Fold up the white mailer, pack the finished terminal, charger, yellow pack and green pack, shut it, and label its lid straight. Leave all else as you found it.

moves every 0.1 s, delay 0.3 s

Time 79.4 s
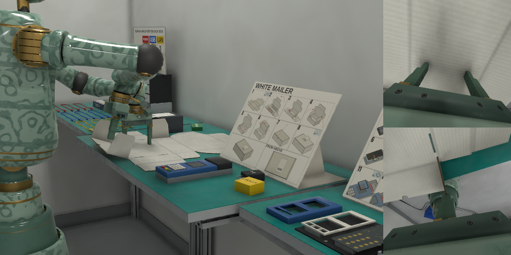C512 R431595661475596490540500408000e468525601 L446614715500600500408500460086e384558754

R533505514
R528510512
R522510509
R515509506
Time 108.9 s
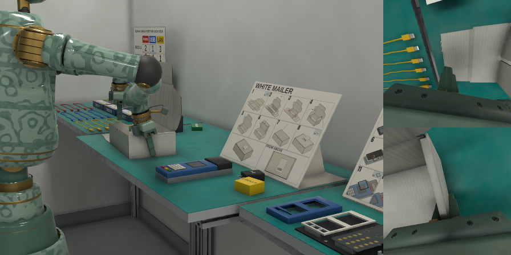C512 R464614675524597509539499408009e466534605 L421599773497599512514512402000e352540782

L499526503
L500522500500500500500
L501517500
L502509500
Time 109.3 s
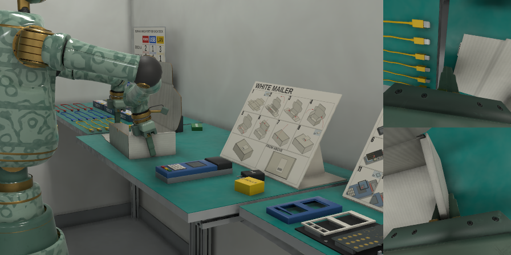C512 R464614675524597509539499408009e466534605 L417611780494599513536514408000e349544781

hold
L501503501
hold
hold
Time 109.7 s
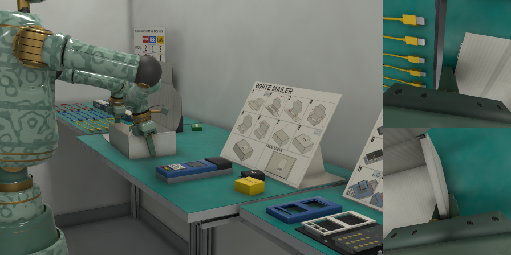C512 R464614675524597509539499408009e466534605 L417615780495599513537514408000e349546781

L503502499
L506502497
L507502494
L507502493500500499500
L505500494502501493500
L503497497504502487500
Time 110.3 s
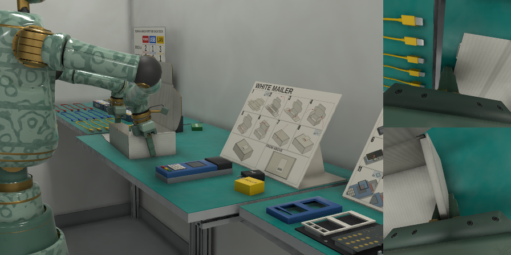C512 R464614675524597509539499408009e466534605 L418614779494599513537514408000e350546780

L503495497505501485500
L503493497504499485500
R500512502 L503491496498496488500
L503489495491495492500
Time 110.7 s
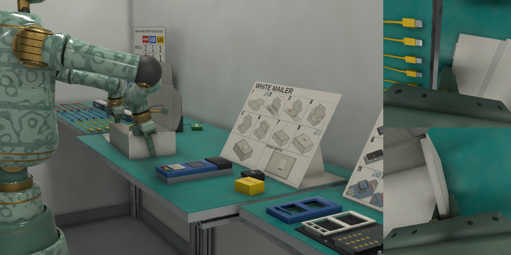C512 R464614675524597509539499408009e466534605 L419614778507598518538515409000e346546781

L503488494486497493500
L504488493484499492500
L504488492483500492500
L504488491482500492500
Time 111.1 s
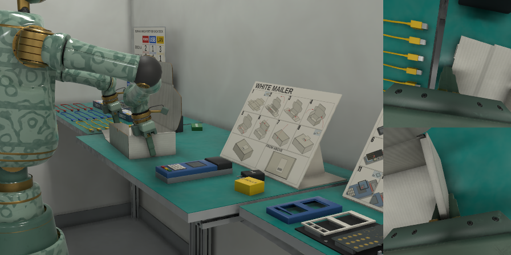C512 R464614675524597509539499408009e466534605 L419610778521597515545504411000e338544783

L505491489482501492500
L506496487483502492500
L508504483483504492500
L510511477484505493500
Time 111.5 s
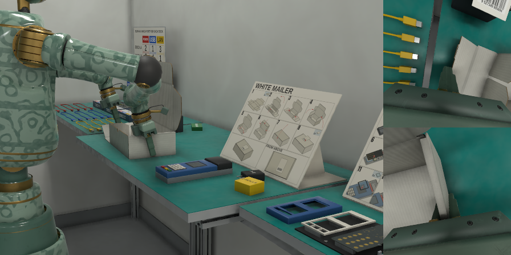C512 R464614675524597509539499408009e466534605 L420604775533594492544477413000e331540784

L511514477487503494500
L511512477489501495500
L511507475491500497500
L511496481494500498500
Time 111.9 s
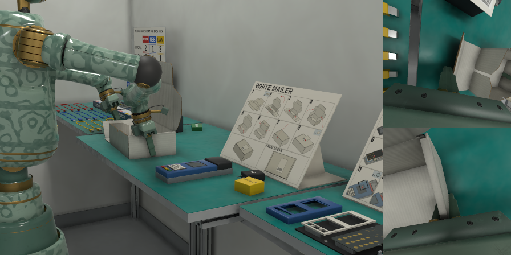C512 R464614675524597509539499408009e466534605 L423605769542586470536454419000e329542783

L505489493
hold
hold
hold
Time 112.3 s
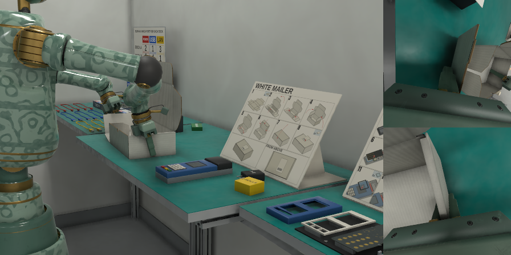C512 R464614675523597509539499408009e466534605 L427605761546579460533443425000e330545782

L501500500500500500540
L501501500500500500540
L502501499499500500540
L502502498499500501519
hold
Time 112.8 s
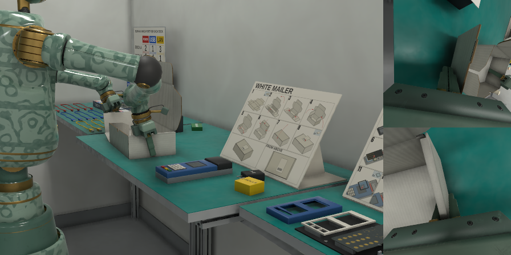C512 R464614675523597509539499408009e466534605 L426604761546579460533443425030e330544782

L502503498
L504499494
L508490488
L511485483
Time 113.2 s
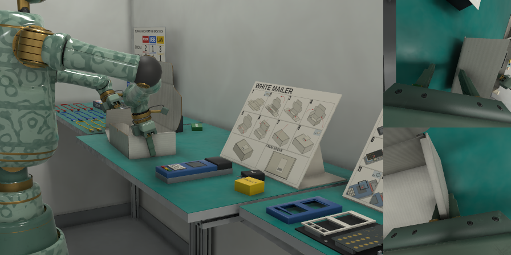C512 R464614675523597509539499408009e466534605 L426604761546579459533442425058e330544782

L513485480
L515488477
R500513502 L515491476
L514494476501499500500
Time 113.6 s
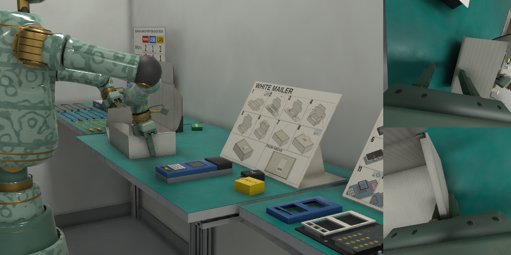C512 R464614675523597509539499408009e466534605 L428599757545579459533442425058e331544783

L514497475
L514499475502499501500
L514501476504499502500
L513503477506500503500
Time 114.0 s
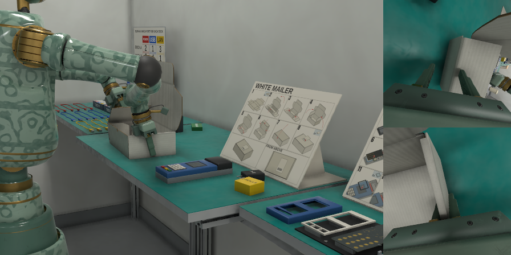C512 R464614675523597509539499408009e466534605 L433594747545579459533442425059e337545782

L511506477509501504500
L509506482508500503500
hold
L502502499501500501500
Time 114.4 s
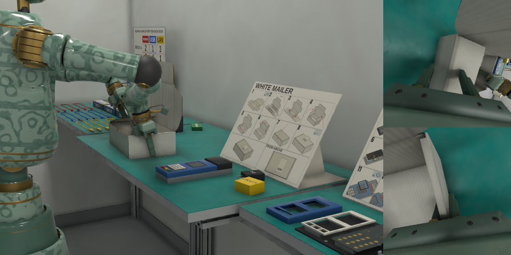C512 R464614675523597509539499408009e466534605 L438594737544582464535448422058e345547781

hold
hold
L501506501506500503500
L501511501512500506500
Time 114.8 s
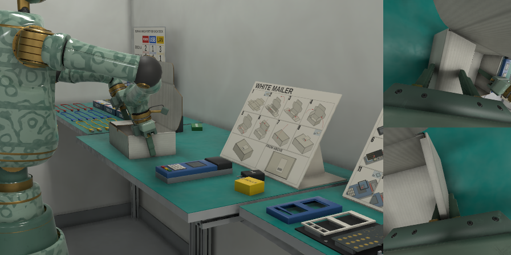C512 R464614675523597509539499408009e466534605 L440595732541586470536454419059e351548779

L501512500515500507500
L501512501516500507500
L501513502517500507500
L500515504516500507500
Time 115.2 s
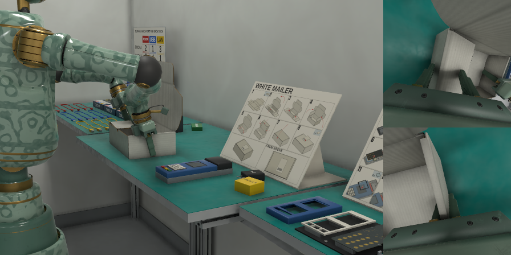C512 R464614675523597509539499408009e466534605 L440597732538590478538463415059e354548778

L499518507514500506500
L497521509511500505500
L497520510506500503500
L497518508
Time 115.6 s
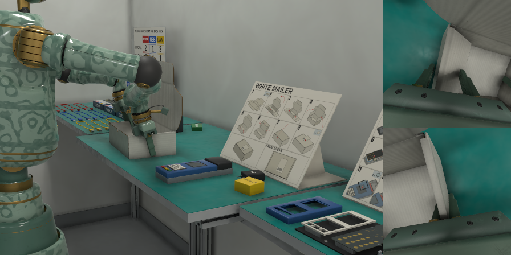C512 R464614675523597509539499408009e466534605 L440602732528596500540488409059e364548774

L498511506
hold
hold
hold
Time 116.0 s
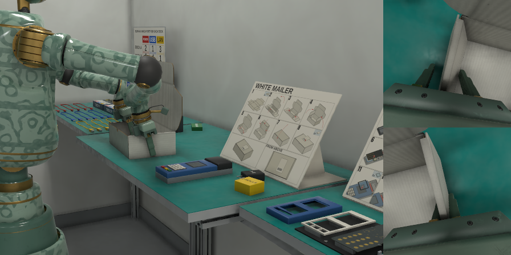C512 R464614675523597509539499408009e466534605 L438610736524597510541500409059e366551773

L501501501500500501460
L501501501500500501460
L501501502501500500460
L501501505501500500490
R501512500 L502502501501500500492
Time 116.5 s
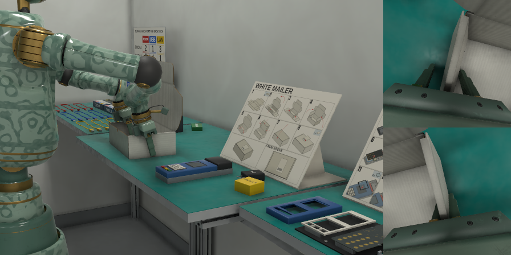C512 R464614675523597509539499408009e466534605 L438611736523597510541499409048e365551773

L502502499501500500484
hold
hold
hold
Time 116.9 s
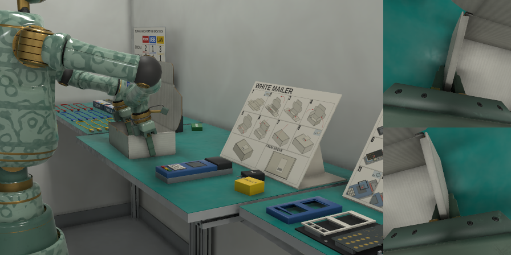C512 R464614676523597509539500408009e466534605 L438611737524597510541500409011e365551773

hold
L502502498500500501508
L502505498
L502508498
R501513500 L501510497
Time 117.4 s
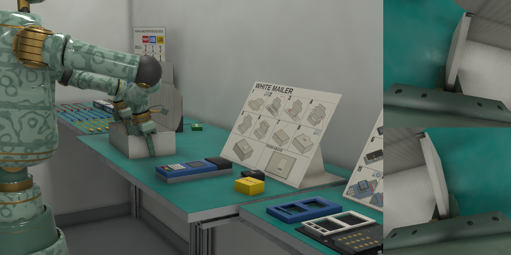C512 R464614676523597509539500408009e466534605 L438611737524597510540499409009e365551773

L501511498
L501511498500500501506
L501512498
L502513498
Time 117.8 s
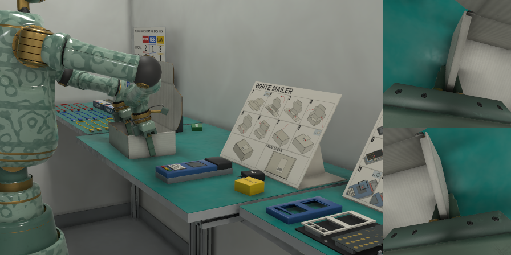C512 R464614676523597509539500408009e466534605 L438612737524597510540499408010e365551773

hold
L501513498
hold
L501514498
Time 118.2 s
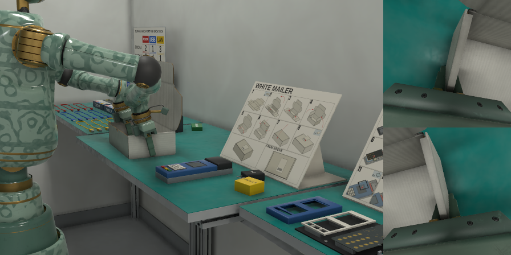C512 R464614676523597510539500408009e466534605 L438613737523597510540500408010e365552772

hold
hold
hold
hold
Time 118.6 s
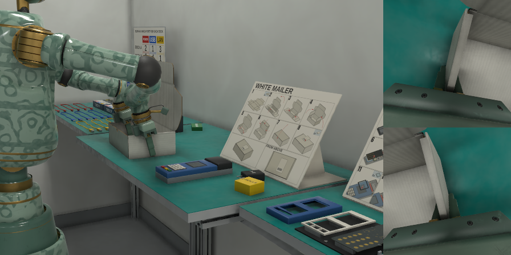C512 R464614676523597510539500408009e466534605 L438613737523597510540500408009e365552772

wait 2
R501513500500500499540 L502514498500500500540
R501513500500500499540 L502514498500500500540
R501513499501500498540 L502513498501500500540
R502512499501501498540 L502513499501500499540
R502513499500501498540 L502513499501499499540
R502512499501500497531 L502513499502499500521
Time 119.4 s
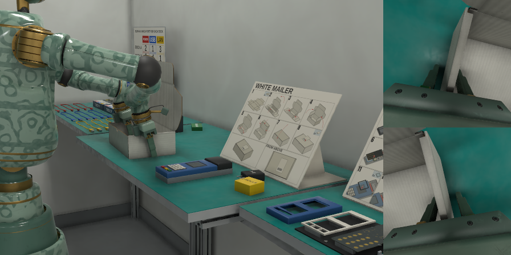C512 R464614676522597509539500408049e466534606 L438613737523597509540499408049e365552772

hold
L502512499
hold
hold
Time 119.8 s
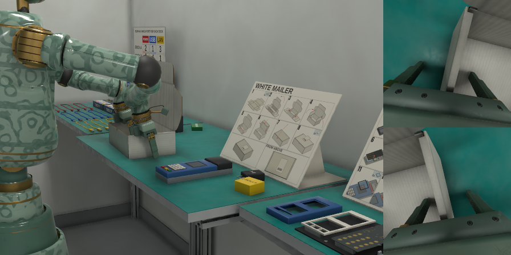C512 R464614676522597510539500408091e466534605 L438613737522597508540499408110e365552772

R502504499 L502504499
R502489499 L503488499
R502471500 L504469499502499498500
R501455500501500498500 L502454500
R501452498500500499500 L499451503
